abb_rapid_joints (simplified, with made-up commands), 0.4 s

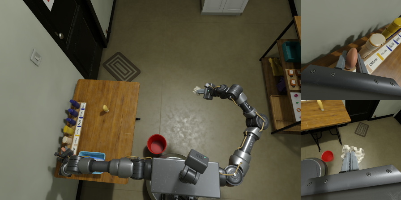R joints 83 34 -65 88 -67 4 -123, 646 -118 1017, 30 64 -71, 95 -17 24, 2. L joints 8 90 -109 61 43 -14 -34, 187 923 770, 56 56 -61, 71 -70 0, 27. Torso joints 684. Base. Camera 38 122 2344, 36 8 -93, 8 -100 -5
T_ROB_R: MoveAbsJ [83.0,34.4,-65.3,88.2,-66.6,3.5,-122.6], v10, fine, tool0;
T_ROB_R: g_MoveTo 1.9;
T_ROB_L: MoveAbsJ [8.0,90.2,-109.0,60.9,43.2,-14.1,-34.2], v10, fine, tool0;
T_ROB_L: g_MoveTo 26.8;
Set_torso [684.5];
Set_base [0.0,0.0,0.0];

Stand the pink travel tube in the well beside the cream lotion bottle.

T_ROB_R: MoveAbsJ [83.0,34.3,-65.3,88.2,-66.6,3.6,-122.7], v10, fine, tool0;
T_ROB_R: g_MoveTo 0.4;
T_ROB_L: MoveAbsJ [7.8,90.0,-109.1,60.8,43.5,-14.4,-34.1], v10, fine, tool0;
T_ROB_L: g_MoveTo 45.9;
Set_base [0.1,0.0,0.0];
